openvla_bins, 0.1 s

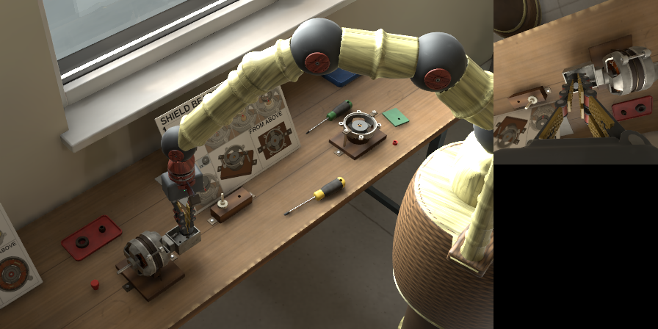R -155 147 1778, 0 70 71, -89 33 -33, 9. Base. Camera 1493, 0 -70 -71

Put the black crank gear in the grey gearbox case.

128 129 130 128 128 128 1 128 128 128
